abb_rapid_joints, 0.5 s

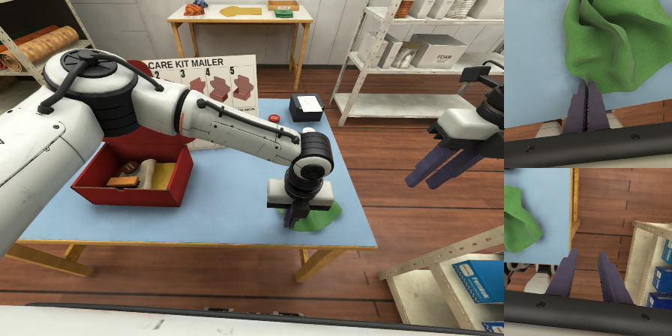R joints 120 72 -113 111 -79 92 -139, 402 -362 161, 0 0 -100, -5 -100 0, 35. L joints 94 -3 -108 93 93 -71 94, 354 -85 20, 0 -2 -100, -1 -100 2, 3. Torso joints 330. Base. Head 3 50. Camera 147 4 494, 64 3 -77, 5 -100 0
T_ROB_R: MoveAbsJ [120.3,71.8,-113.0,111.2,-79.4,92.1,-139.3], vmax, fine, tool0;
T_ROB_R: g_MoveTo 34.5;
T_ROB_L: MoveAbsJ [94.4,-3.0,-107.8,93.3,93.2,-70.8,94.3], vmax, fine, tool0;
T_ROB_L: g_MoveTo 3.4;
Set_torso [329.6];
Set_base [0.0,0.0,0.0];
Set_head [3.0,50.5];

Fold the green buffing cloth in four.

T_ROB_R: MoveAbsJ [122.9,71.4,-115.9,111.2,-78.7,91.5,-139.5], vmax, fine, tool0;
T_ROB_L: MoveAbsJ [101.1,-2.7,-101.5,92.3,100.6,-77.7,92.5], vmax, fine, tool0;
T_ROB_L: g_MoveTo 0.0;
Set_torso [327.5];
Set_head [3.1,50.5];
